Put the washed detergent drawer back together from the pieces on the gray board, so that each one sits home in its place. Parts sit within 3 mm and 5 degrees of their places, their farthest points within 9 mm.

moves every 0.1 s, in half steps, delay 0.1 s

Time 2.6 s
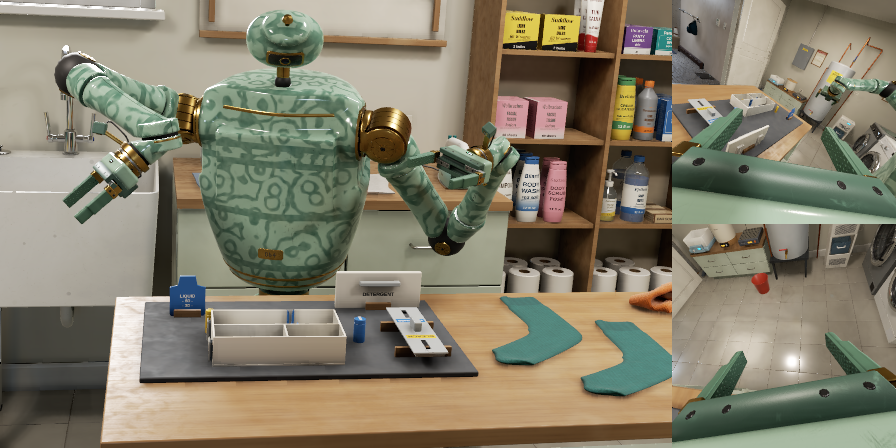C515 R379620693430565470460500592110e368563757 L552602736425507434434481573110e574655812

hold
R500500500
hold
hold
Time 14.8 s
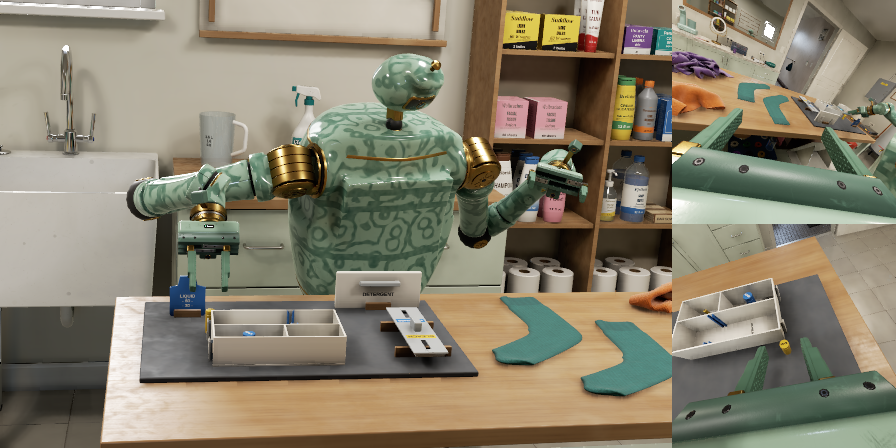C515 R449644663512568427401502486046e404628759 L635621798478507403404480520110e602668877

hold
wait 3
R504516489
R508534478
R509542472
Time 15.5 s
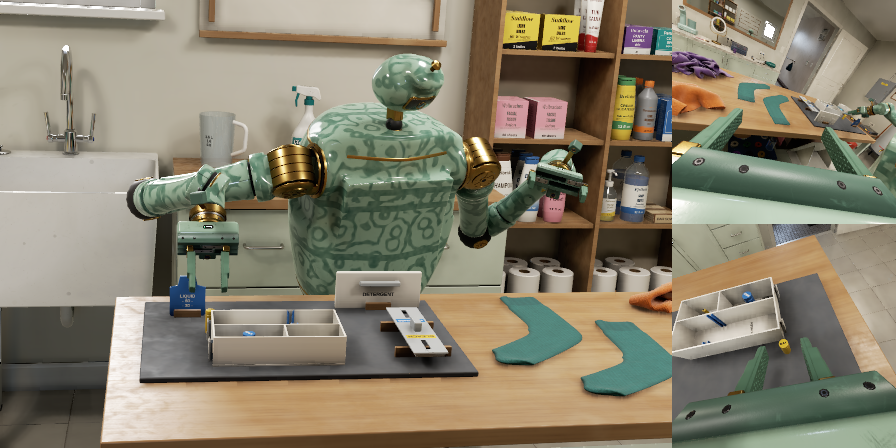C515 R450647661512568428401502486046e405627758 L635621798478507403404480520110e602668877

R507538472
R504530479
R503522485
R500512492
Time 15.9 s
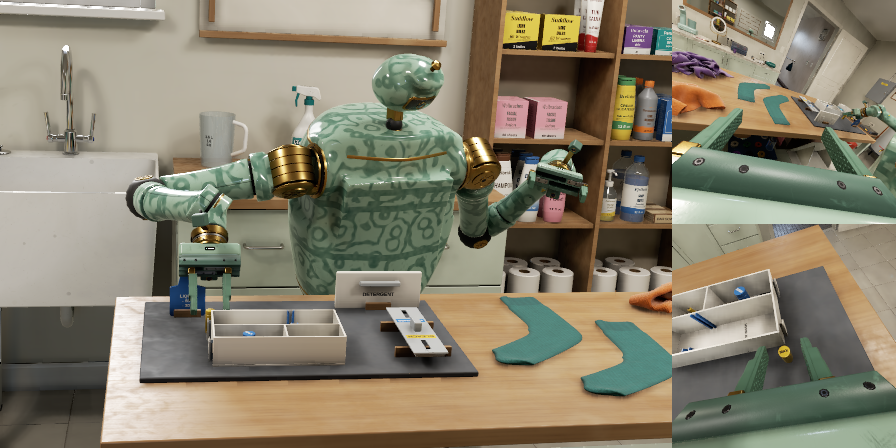C515 R451654656512568428401503486046e405626754 L635621797478507403404480520110e602668877

Re502504498
hold
hold
hold
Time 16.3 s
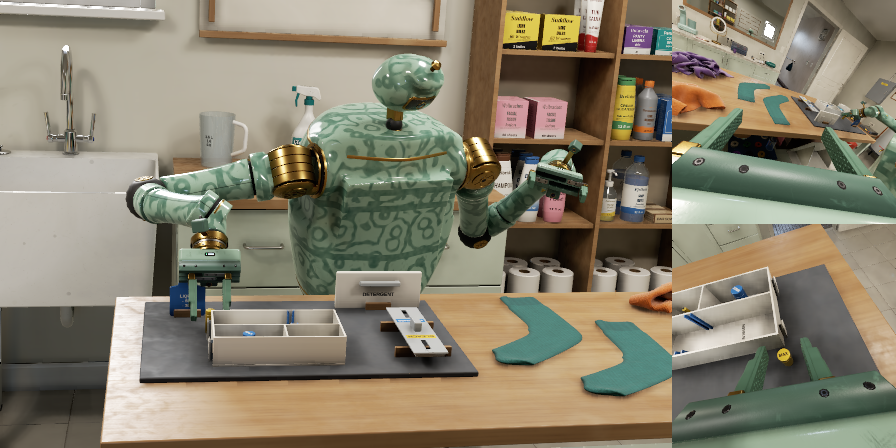C515 R451655655512568428401503486046e405626754 L635621798478507403404480520110e602668877

R500500500498500502460
R500500500498500502460
R500500502500500500472
hold
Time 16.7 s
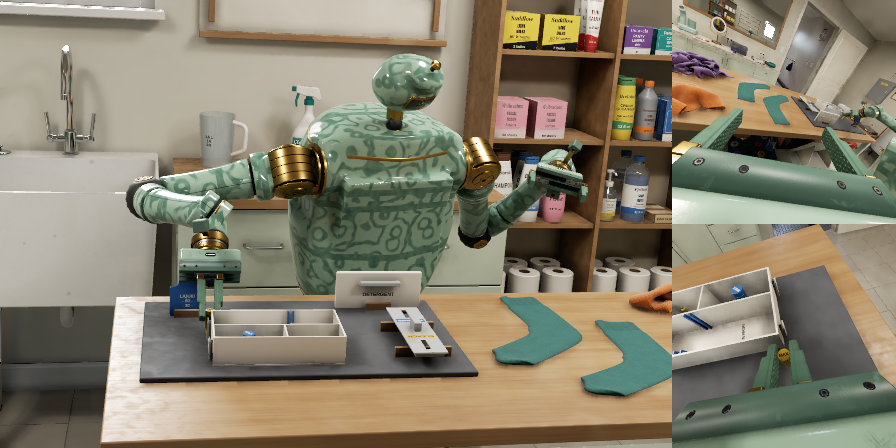C515 R451656655511568427401501486015e405626754 L635621798478507403404480520110e602668877

hold
hold
R500472500
R502444500
R511426496
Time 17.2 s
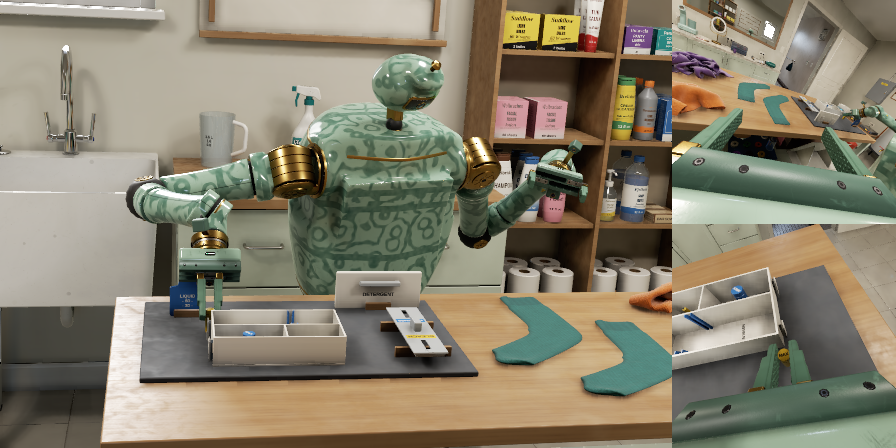C515 R451654655512568427401502486015e405626754 L635621797478508403404480520110e602668877

R522422489
R548434474
R572452463
R589472454
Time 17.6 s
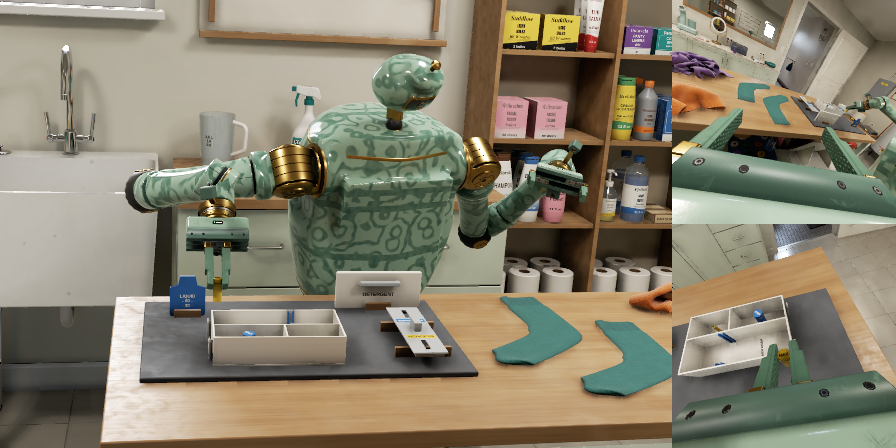C515 R456639652512568428401502486015e407619746 L635621798478507403404480520110e602668877

R595486453
R596492450
R596492450e562440420 Le500500500
R596494452e567442427
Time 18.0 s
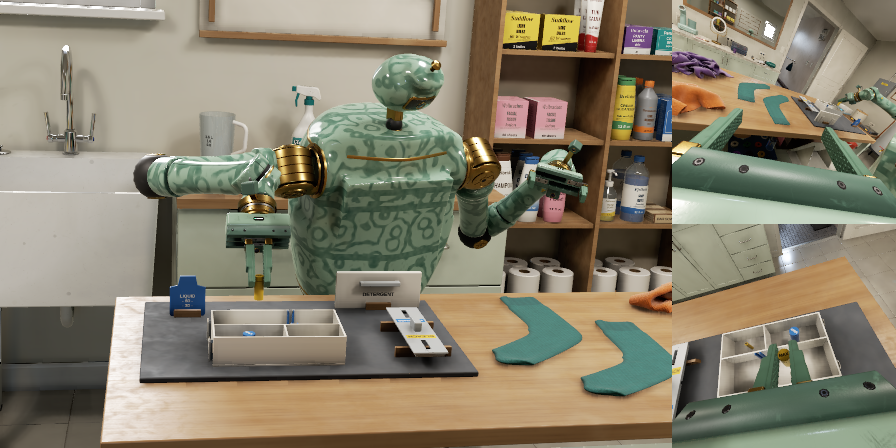C515 R478634641511568428401502486015e419604723 L635621797478507403404480520110e602668877

R591494455
R573514465
R552532473
R526542487
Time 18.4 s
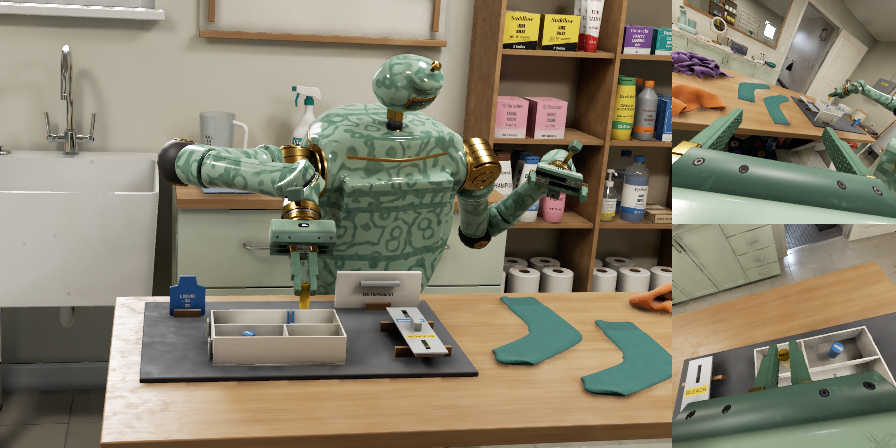C515 R494635632511568428401502486015e430597714 L635621797478508403404480520110e602668877

R507542495
R500526500
hold
hold
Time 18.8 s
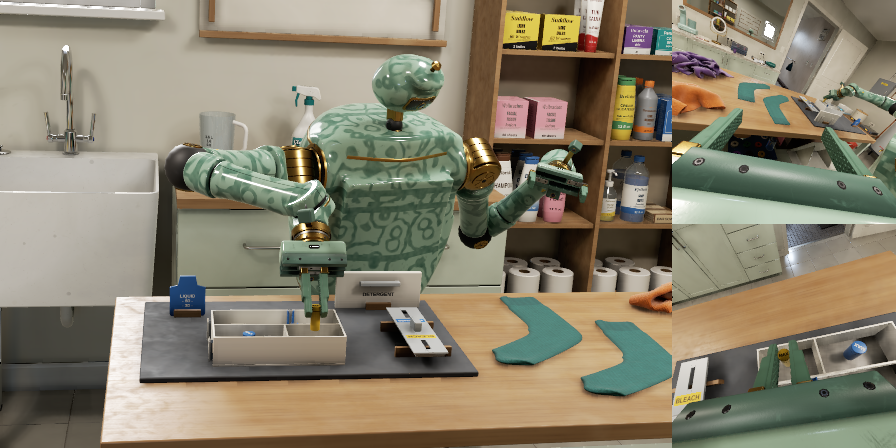C515 R498643630511568428401502486015e433599711 L635621797478508403404480520110e602668877

hold
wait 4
R500508500498500502500
R500518498
R500522498498500502500
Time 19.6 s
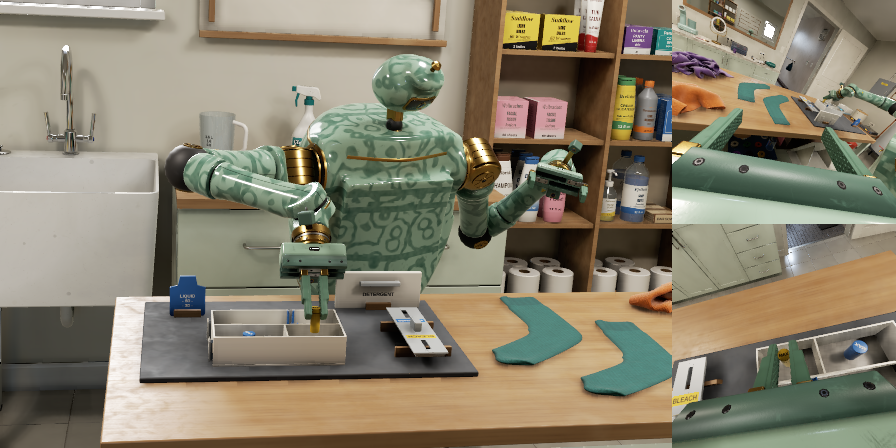C515 R498644630511568427401501486015e433600711 L635621798478507403404480520110e602668877

R500520500
R500520502
R500522500
R500530500
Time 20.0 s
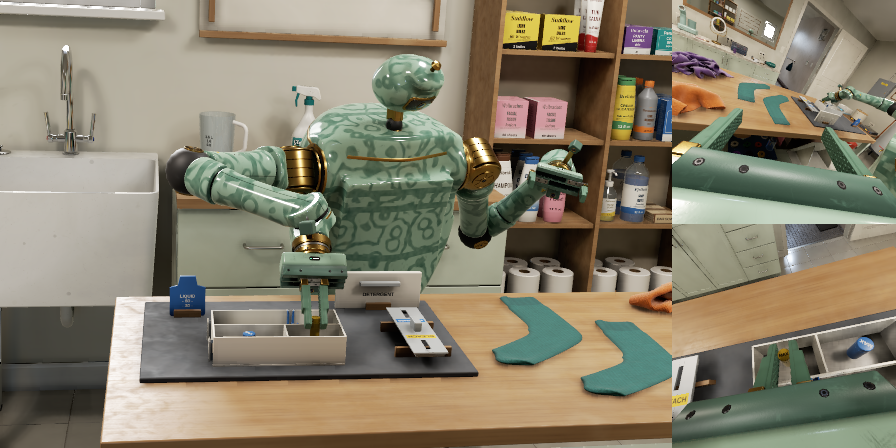C515 R498648630510567427401500486015e434601710 L635621798478507403404480520110e602668877

R500534500
R500534498
R500530498e507504495
R501526496502500500500e509498494
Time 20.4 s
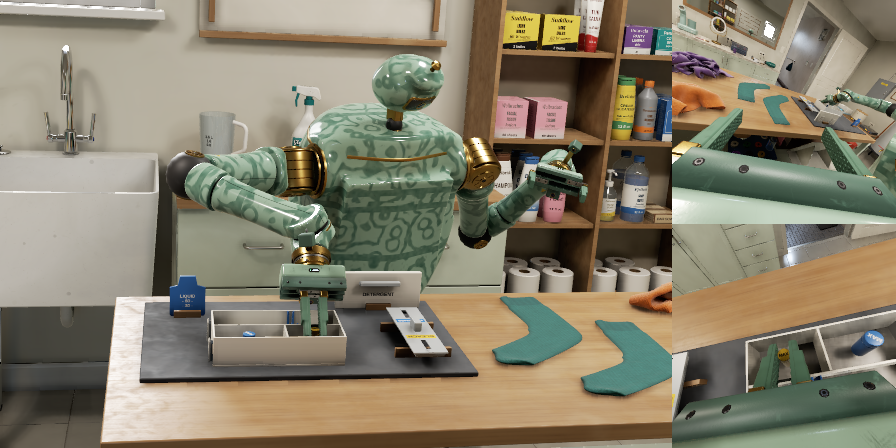C515 R498653630510567427401500486015e434603710 L635621798478507403404480520110e602668877

R501522496e507504495
R501518496502500500500e502508498
Re502506498
hold
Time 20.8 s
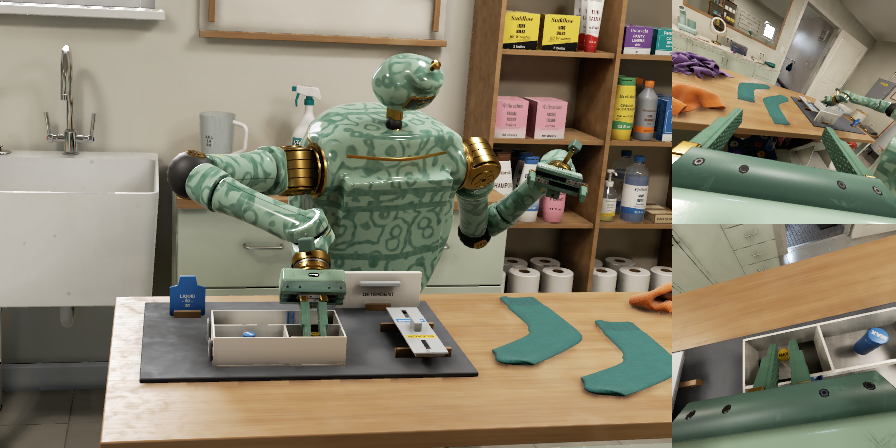C515 R498655630510567427401500486015e435603709 L635621798478507403404480520110e602668877

hold
hold
R500508498
R500500500500500500523
R500498500
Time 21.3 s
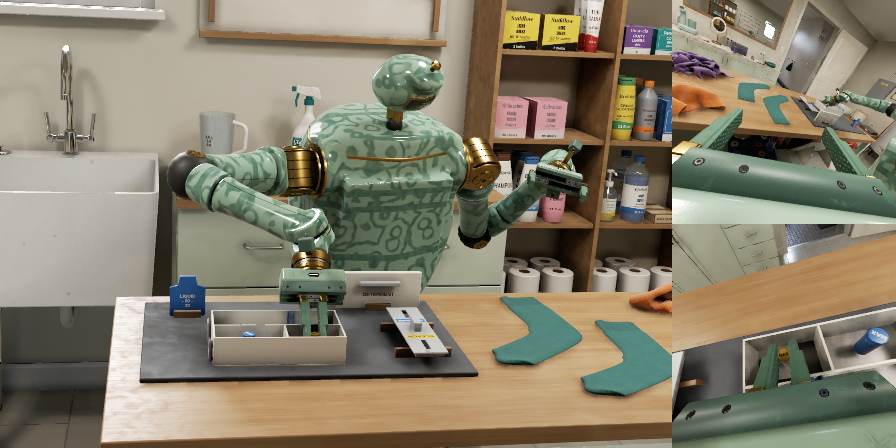C515 R498655630510568427401500486032e434603709 L635621798478508403404480520110e602668877

hold
hold
R498494500
R498474500
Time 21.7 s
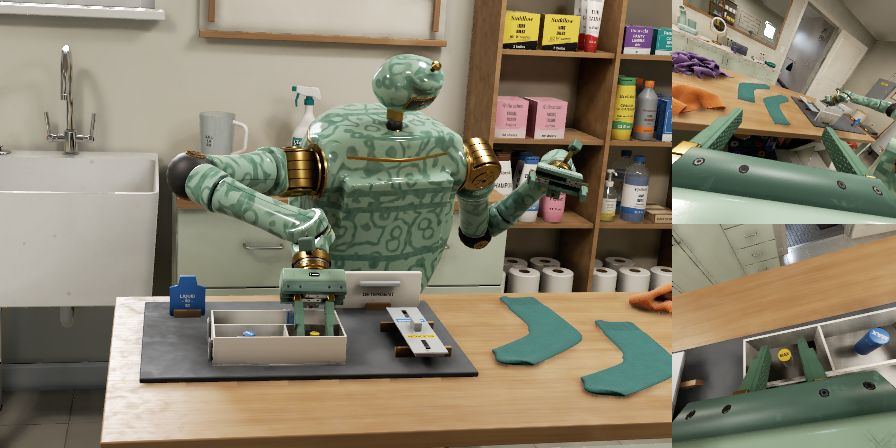C515 R498654630510567427401500486038e434603709 L635621797478507403404480520110e602668877

R496450503500498500492
R482436514500488500500
R464436524500474500500
R442456538502460500500
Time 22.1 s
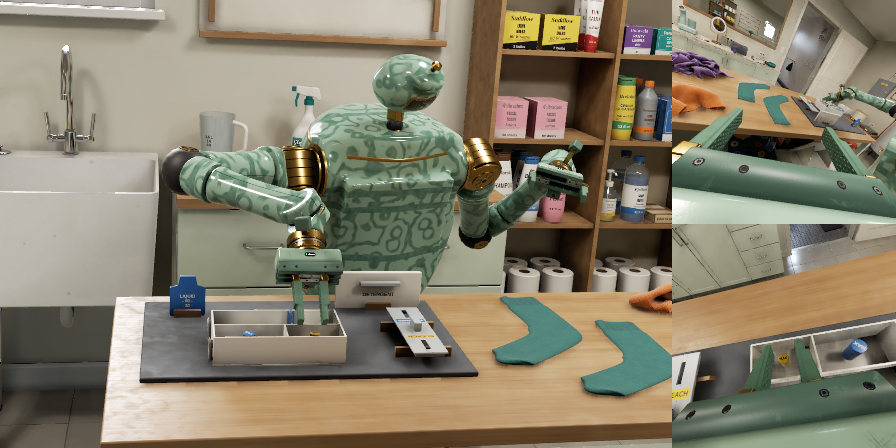C515 R495644632515567427402500480030e431601712 L635621797478507403404480520110e602668877

R428476547502450500500
R421486553502444500500
R420488557502442500500
R420486557502442500500
